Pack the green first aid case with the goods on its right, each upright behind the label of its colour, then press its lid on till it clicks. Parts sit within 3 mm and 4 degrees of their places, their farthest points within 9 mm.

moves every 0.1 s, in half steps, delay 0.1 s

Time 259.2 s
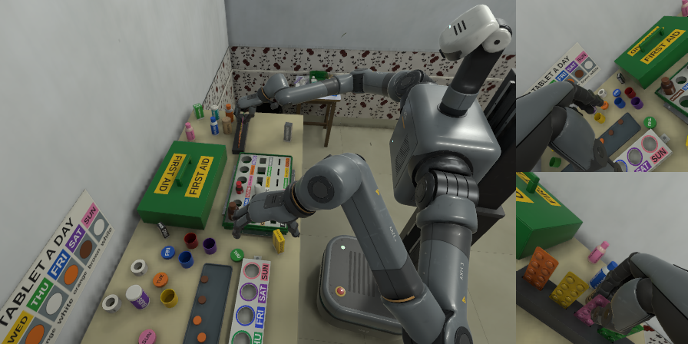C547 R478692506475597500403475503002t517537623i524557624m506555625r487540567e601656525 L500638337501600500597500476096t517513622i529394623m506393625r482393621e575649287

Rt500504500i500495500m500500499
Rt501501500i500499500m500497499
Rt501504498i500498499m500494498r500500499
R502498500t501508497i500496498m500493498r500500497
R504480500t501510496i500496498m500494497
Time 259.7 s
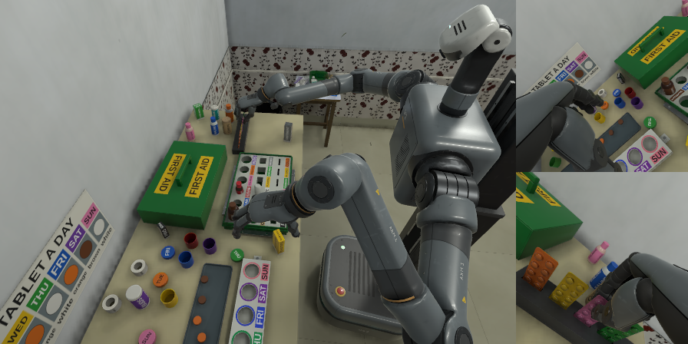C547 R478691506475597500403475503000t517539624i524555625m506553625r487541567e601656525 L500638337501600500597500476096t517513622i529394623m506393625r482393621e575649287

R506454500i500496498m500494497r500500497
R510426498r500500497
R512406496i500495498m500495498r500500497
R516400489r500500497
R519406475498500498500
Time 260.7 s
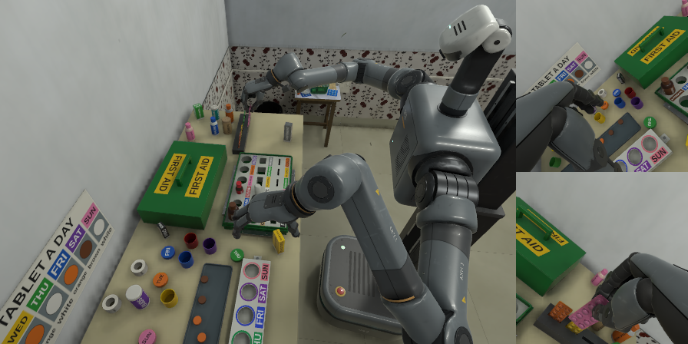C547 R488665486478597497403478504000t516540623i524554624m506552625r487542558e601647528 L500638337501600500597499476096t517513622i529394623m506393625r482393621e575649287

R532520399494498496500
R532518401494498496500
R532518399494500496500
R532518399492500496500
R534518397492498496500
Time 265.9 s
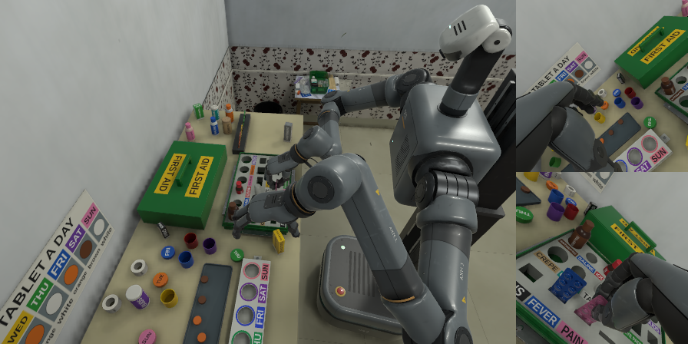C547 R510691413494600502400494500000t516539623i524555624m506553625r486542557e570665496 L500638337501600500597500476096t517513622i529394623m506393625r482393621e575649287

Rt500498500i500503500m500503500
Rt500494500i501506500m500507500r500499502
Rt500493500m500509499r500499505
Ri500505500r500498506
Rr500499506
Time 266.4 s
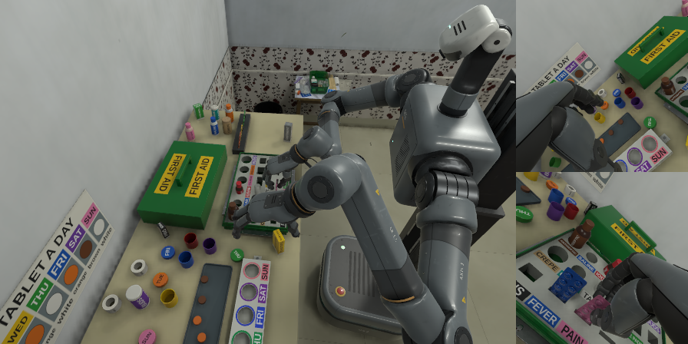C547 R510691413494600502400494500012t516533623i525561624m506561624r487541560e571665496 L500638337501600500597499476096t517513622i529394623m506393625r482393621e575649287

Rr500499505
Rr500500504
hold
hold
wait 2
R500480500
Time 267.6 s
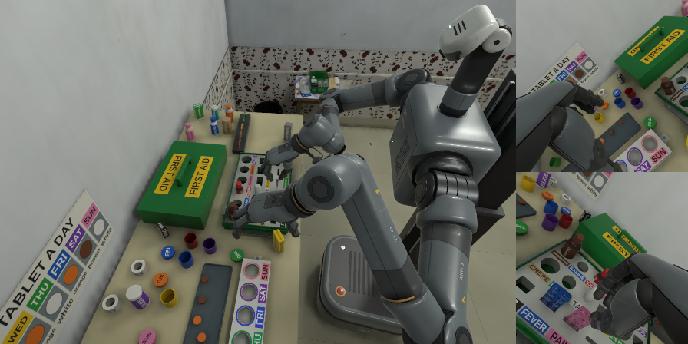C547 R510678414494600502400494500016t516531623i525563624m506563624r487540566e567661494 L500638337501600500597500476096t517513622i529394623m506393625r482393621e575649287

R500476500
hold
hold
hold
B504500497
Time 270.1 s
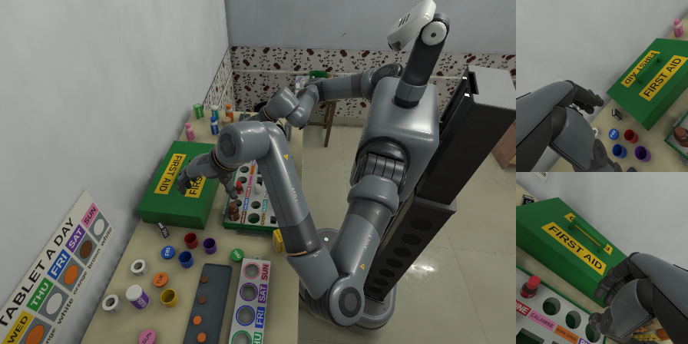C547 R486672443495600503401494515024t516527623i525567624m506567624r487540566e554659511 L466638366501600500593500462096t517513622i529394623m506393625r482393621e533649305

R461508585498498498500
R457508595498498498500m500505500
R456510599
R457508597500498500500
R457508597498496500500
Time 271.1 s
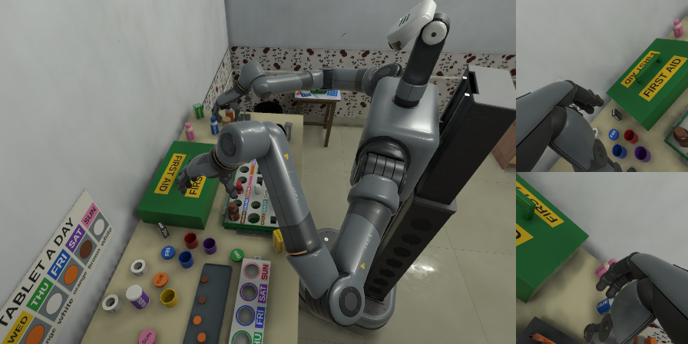C547 R462677493498600501401498511049t516514623i527579624m506579624r487540566e568654527 L466638366501600500593500462096t517513622i529394623m506393625r482393621e533649305

R457510597498498500500
R456508599498498500500
R457508597500498500500
R457510597500498500500
R457510591
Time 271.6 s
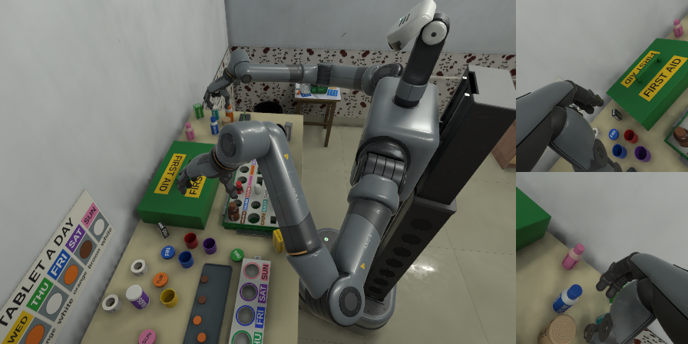C547 R450680520500600499400500508049t516514623i527579624m506579624r487540566e564649526 L466638366501600500593500462096t517513622i529394623m506393625r482393621e533649305

R465512575500498500500
R474518555
R483526533
R492530514
R498520504
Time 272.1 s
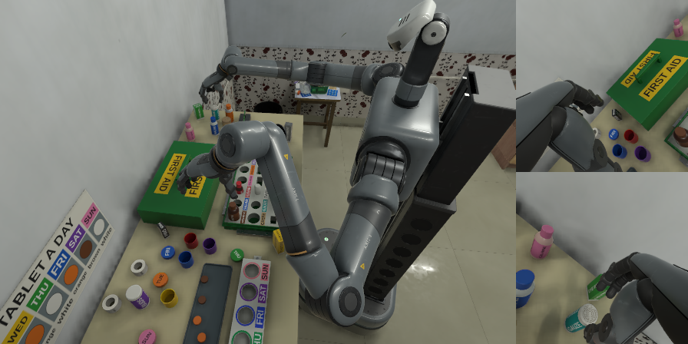C547 R443685536500600499400500507049t516514623i527579624m506579624r487540566e555644520 L466638366501600500593500462096t517513622i529394623m506393625r482393621e533649305

hold
hold
R500500498500500498500
hold
hold
hold
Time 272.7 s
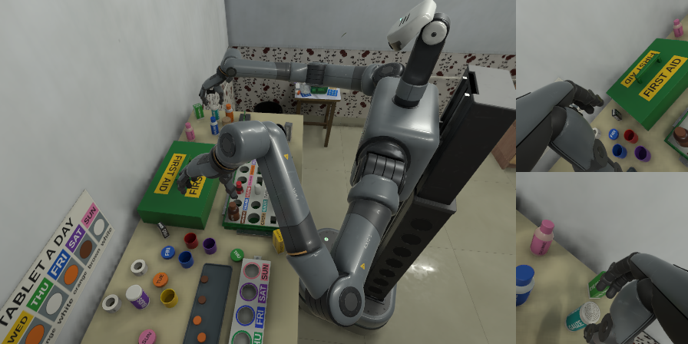C547 R443687536501600499400501507049t516514623i527579624m506579624r487540566e554645519 L466638366501600500593500462096t517513622i529394623m506393625r482393621e533649305

hold
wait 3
R500514498t501506500i500495500m500495500
R500528498
R502536500
R502532502t500504500i500496500m500496500
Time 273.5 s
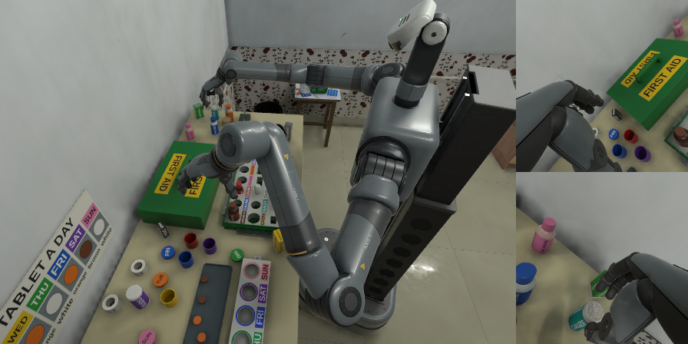C547 R443690536501600499400501507042t517517623i526576624m506576624r487540566e554646518 L466638366501600500593500462096t517513622i529394623m506393625r482393621e533649305

R500518502i500496500m500496500
R500504500t500503500i500496500m500496500
Rt500503500i500496500m500496500
Rt500503500i500496500m500496500
Rt500503500i500496500m500496500
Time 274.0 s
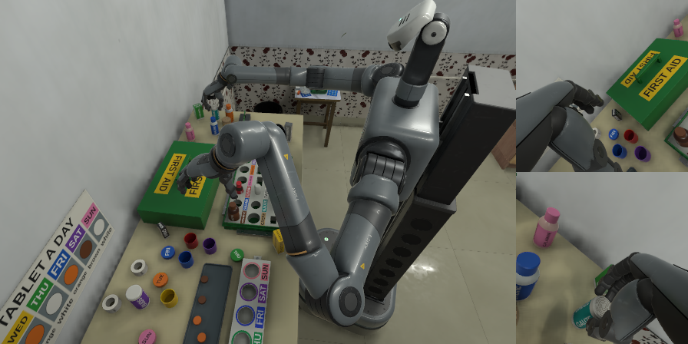C547 R443694536501600499400501507032t517522623i526570624m506570624r487540566e554648518 L466638366501600500593500462096t517513622i529394623m506393625r482393621e533649305

Rt500503500i500496500m500496500
Rt500499500i500496500m500496500
Rt500501500i500501500m500499500
Rt500506499i500499500m500499499r500500499
Rt501511498i500499499m500498499r500500497
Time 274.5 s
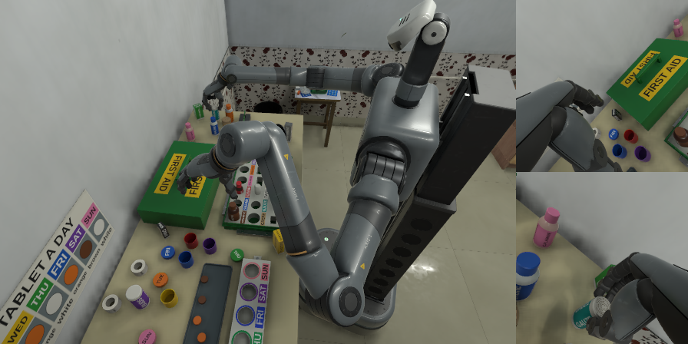C547 R443694536501600499400501507027t517522623i525566624m506566625r487540566e554648518 L466638366501600500593500462096t517513622i529394623m506393625r482393621e533649305

Rt501511498i500496499m500497499
Ri500495499m500495498r500500497
Rm500494498r500500497
Ri500494499
Rr500500497
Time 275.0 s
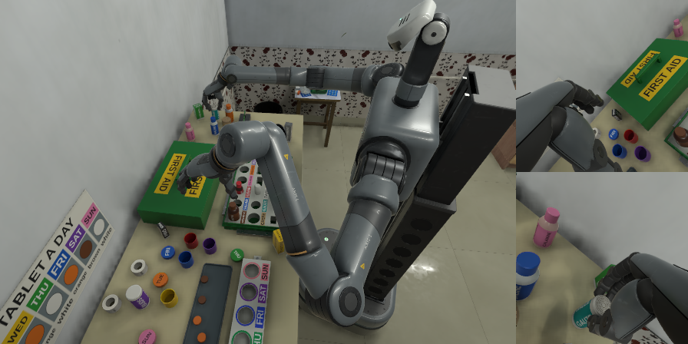C547 R443694536501600499400501507025t517526623i525567624m506567624r487540563e554648518 L466638366501600500593499462096t517513622i529394623m506393625r482393621e533649305

R500496500
R500478500r500500497
R500456500
R500428500
R502408498r500501499e499460514
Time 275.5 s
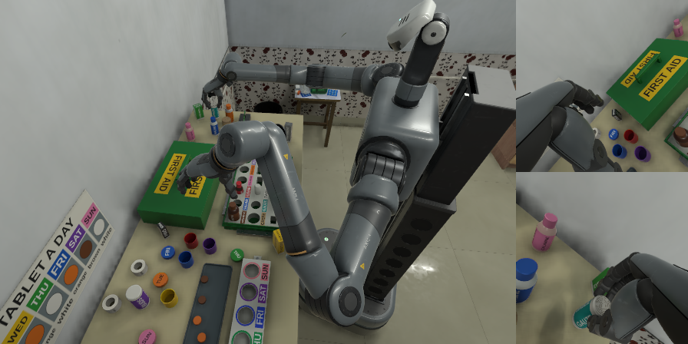C547 R443690536501600499400501507025t517525623i525566624m506566624r487540559e554646518 L466638366501600500593499462096t517513622i529394623m506393625r482393621e533649305

R507406480500498500500e505462518
R515414463500496500500
R524446435500494500500r500501499
R533478411500492498500
R538498399500490498500
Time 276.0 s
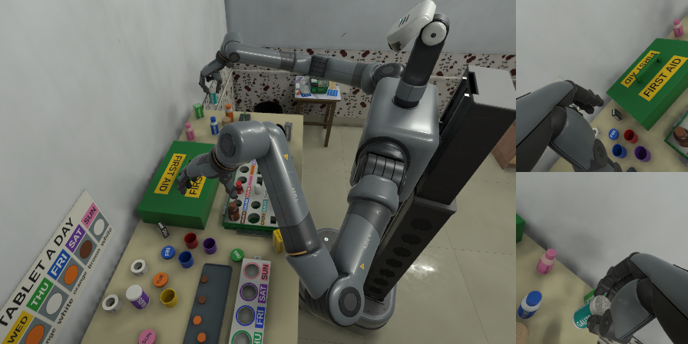C547 R445668530500600500400500505025t517525623i525566624m506566624r487541558e557640523 L466638366501600500593499462096t517513622i529394623m506393625r482393621e532649305

R538502399498488500500
R538504397498488500500
R538504399498490500500
R536504397500490498500
R536506399500490498500e500510496
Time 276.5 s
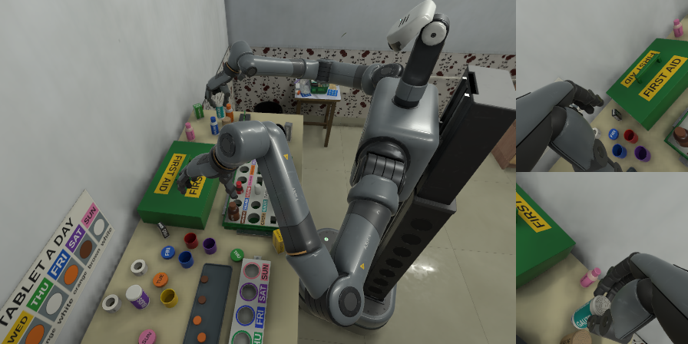C547 R456668500500600499400500495025t517525623i525566624m506566624r487542557e563646527 L466638366501600500593499462096t517513622i529394623m506393625r482393621e532649305

R536504399500490500500
R538504399498488500500
R538504399498488498500
R538504399500490498500
R536502399500490500500
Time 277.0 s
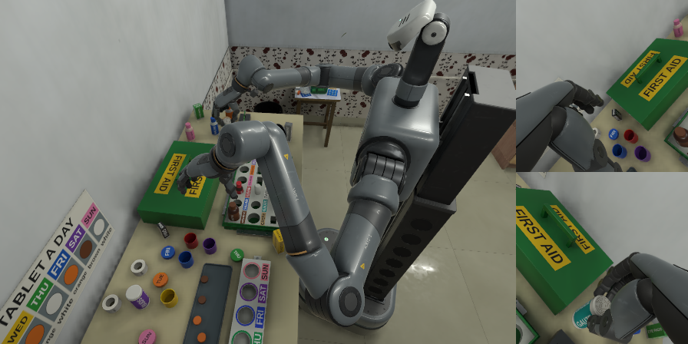C547 R466669472500600499401500485025t517525623i525566624m506566624r487542557e562650524 L466638366501600500593499462096t517513622i529394623m506393625r482393621e532649305

R536504399500490500500
R536502401498490500500
R538502399498488500500
R538504399500488500500
R538502397500490500500e467498463
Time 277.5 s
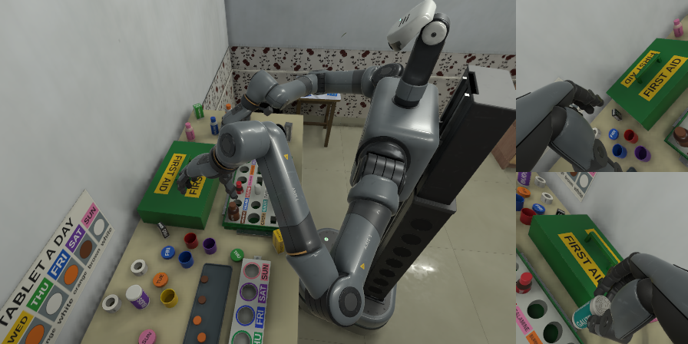C547 R476669445500600499403500475025t517525623i525566624m506566624r487542557e555653517 L466638366501600500593499462096t517513622i529394623m506393625r482393621e532649305

R538502399500490498500
R538502399500490500500
R536504401498490500500
R535508403498490500500
R531514419500490500500
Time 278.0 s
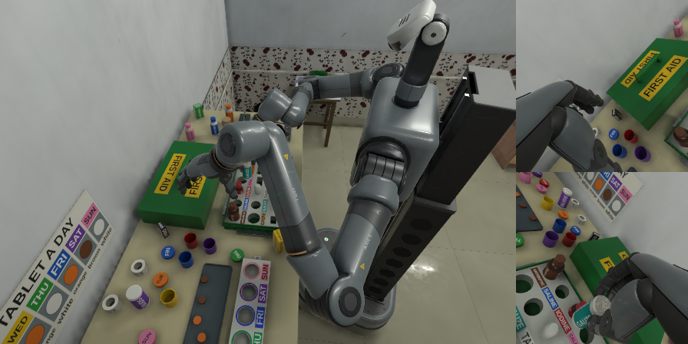C547 R487670417500600499406500466025t517525623i525566624m506566624r487542557e546653504 L466638366501600500593499462096t517513622i529394623m506393625r482393621e532649305

R524520439500492500500
R513532460
R507542478
R504544492
R502540500
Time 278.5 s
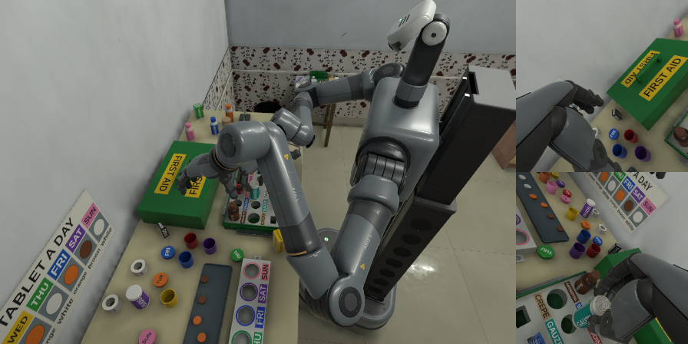C547 R492676402501600499408500461025t517525623i525566624m506566624r487542557e543655495 L466638366501600500593500462096t517513622i529394623m506393625r482393621e532649305

R500524502
hold
hold
hold
R500506502498500498500
R502514504494500496500
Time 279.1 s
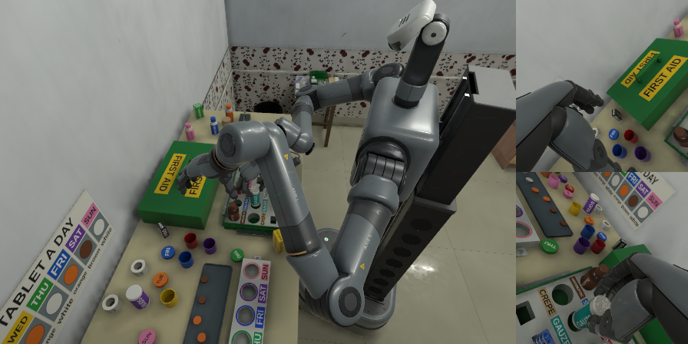C547 R492683401501600499408500461025t517525623i525566624m506566624r487542557e544658495 L466638366501600500593500462096t517513622i529394623m506393625r482393621e532649305

R502518502
R500520502
R500522500
R500524500
R500526500
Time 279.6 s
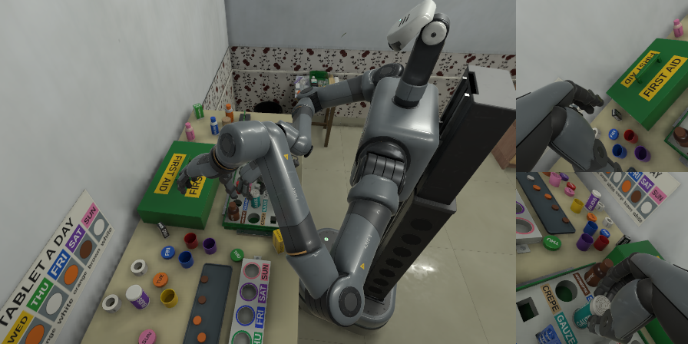C547 R492687402503600496408501461025t517525623i525566624m506566624r487542557e546661496 L466638366501600500593499462096t517513622i529394623m506393625r482393621e532649305

R500524500
R500514500e500498504
Re498494502
hold
hold
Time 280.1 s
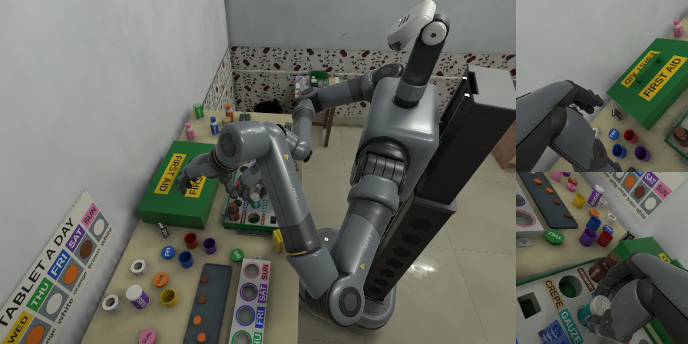C547 R492692402502600497408501461025t517525623i525566624m506566624r487542557e547662497 L466638366501600500593500462096t517513622i529394623m506393625r482393621e532649305

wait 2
Rt500505499i500498499m500498499
R500502500t501500500i500499500m500499500
Rt500499500i500501500m500501500
Rt500498500i500502500m500502500
Rt500498500i500503500m500503500
Rt500498500i500503500m500503500
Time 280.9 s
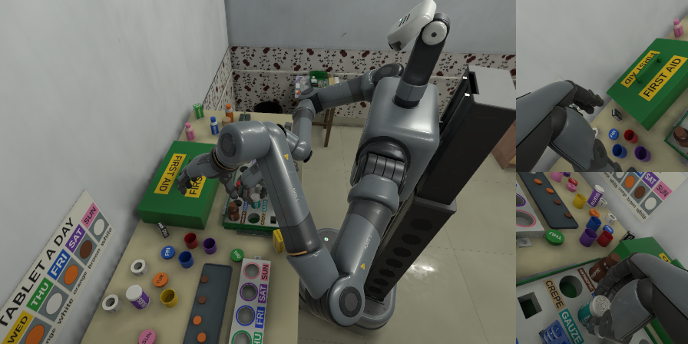C547 R492693402502600497408501461028t517523623i525568625m506567624r487542557e547662497 L466638366501600500593500462096t517513622i529394623m506393625r482393621e533649305

Rt500494500i501508500m500508500r500499504
Rr500498506
Rr500498506
Rr500499506
hold
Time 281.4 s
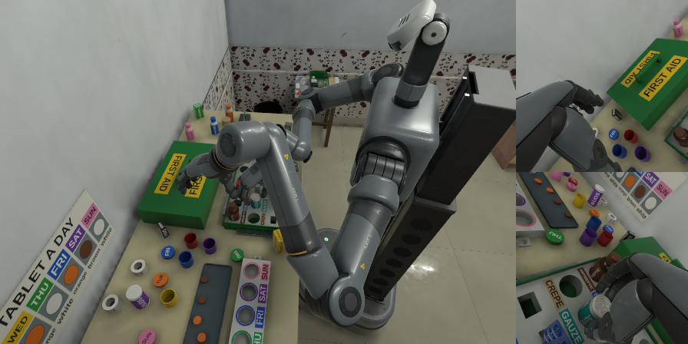C547 R492693402503600497408501461041t517518623i526575624m506575624r487541561e547662497 L466638366501600500593500462096t517513622i529394623m506393625r482393621e533649305

Rr500500503
hold
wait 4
Lr501508501
Lr503537497
Lr505563472
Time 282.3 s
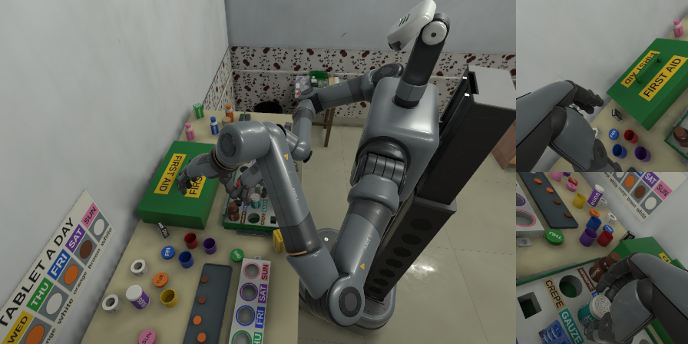C547 R492693402502600497408501461043t517517623i526576624m506576624r487540566e547662497 L466638366501600500593500462096t517513622i529394623m506393625r482398622e533649305

Lr504556453
Lr502530451
hold
Lr500500489
Lr500499496
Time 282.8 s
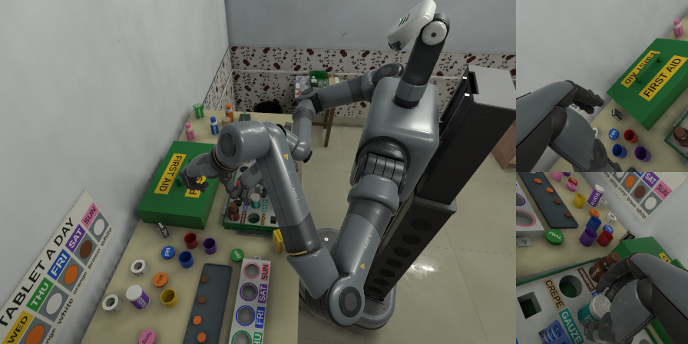C547 R492693402502600497408501461043t517517623i526576624m506576624r487540566e547662497 L466638366501600500593500462096t517513622i529394623m506393625r487460569e533649305

R500490500 L492506498500502500500t500495501i499505501m500506500
R500472500 L480518495500504500500t500489502i499511501m500511500r500500499
R501456516500502500500m500501500 L462534491500506500500t500487502i499511501m500512500
R502448544500506500500 L447550484500508500500t500488501i499512500m500512500
R501452570500510500500 L435560482500512500500i499511500m500512500
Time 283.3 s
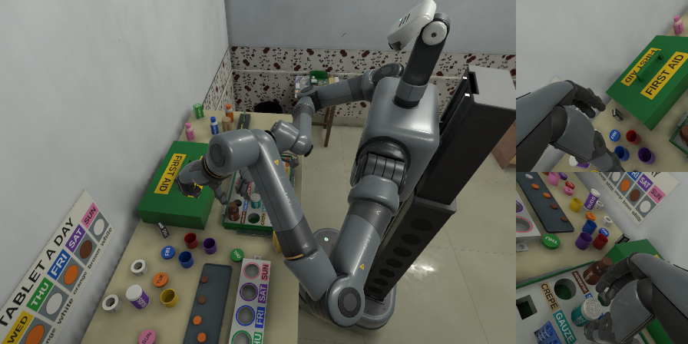C547 R493686404502600496407501462043t517517623i526576624m506577624r487540566e546660497 L460643364501600500591499459082t517503624i528405625m506404625r487460567e533650305

R503466588502512500500 L429562481500512500500i500504500m500505500
R503478596502512500500 L429562481500512502500t500497498i500505500m500505500
R502482600502512500500 L427564481500512502500t500502500i500502500m500502500
R502482598502512498500 L427566481500512502500t500490500i499509499m500508499r500500498
R502482600502512498500e548486560 L427566479500514502500t500496500i500501500m500502500r500500499
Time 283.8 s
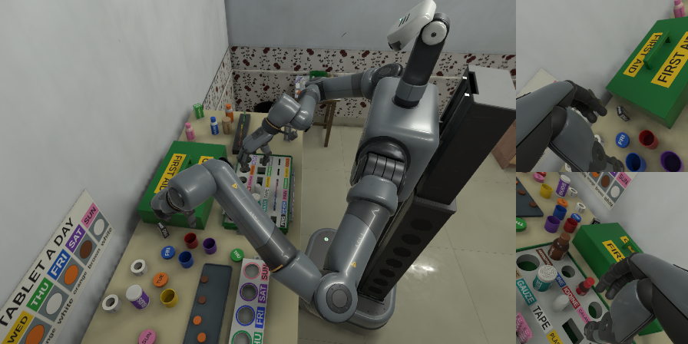C547 R493678429501600497404500473044t517517623i526576624m506577624r487540566e555659513 L441661359502600500586498448066t517497624i527415625m506414625r487460567e531653308

R502482598502512500500e552484558 L427564479500514502500t500498499
R502482598500514500500 L427564479502512502500t500500499i500499500m500499500r500500501
R502482598500514500500 L427564481500512502500i500499500m500499500
R502482600502512500500 L427566481500512502500t500499500
R502482600502512500500 L427564479500512502500
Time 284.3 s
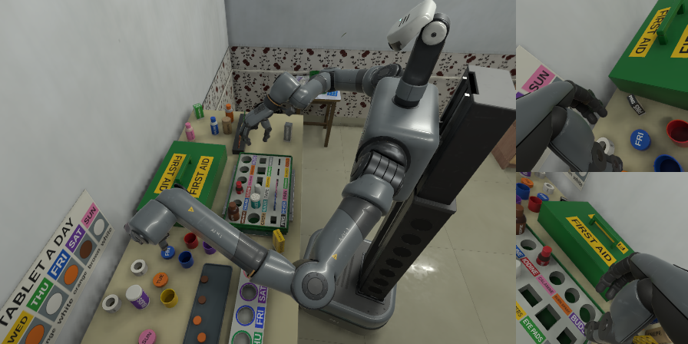C547 R494673454501600497401500484044t517517623i526576624m506577624r487540566e570655528 L423678353502600500579498439058t517492623i527417625m506416624r487460567e522655315

R502482600502514500500 L431562482500512502500
R502480598502514500500 L441554484500510502500
R502480598502512500500 L452546488500508502500
R502482600502512500500 L468538493
R504482600502514500500 L484536497500502502500
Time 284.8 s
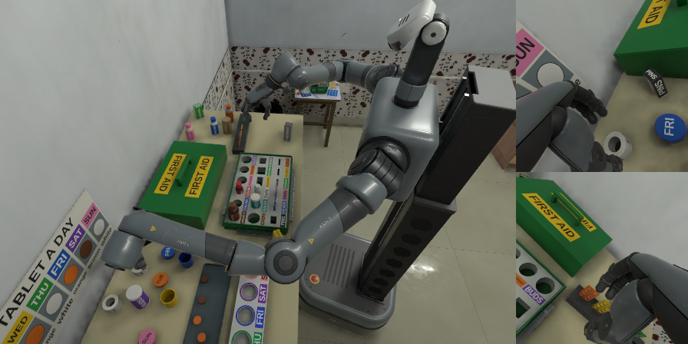C547 R494668481500600498400500496044t517517623i526576624m506577624r487540566e586651537 L406695349502600500572499431059t517491623i527416625m506416624r487460567e509655328

R505482596500514500500 L496526498
R503482592500512500500 L500512500
R501486576502510500500e528476509
R502490556502508500500
R501492534
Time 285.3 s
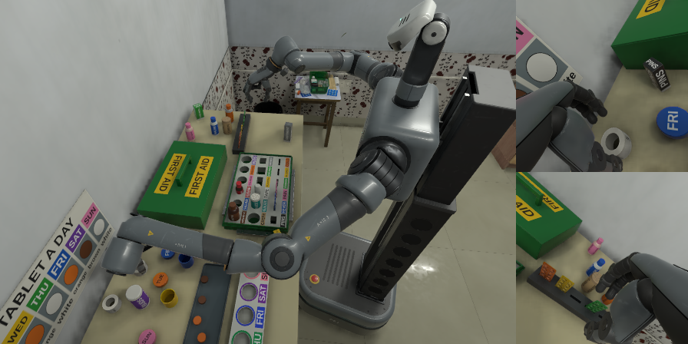C547 R495664508500600499400500508044t517517623i526576624m506577624r487540566e598645541 L405700348501600500572499430059t517491623i527416625m506416624r487460567e507656331

R499496514
hold
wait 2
L500500500
L500502500t500497500i500503500m500503500
L502514500t500494500i500505500m500505500
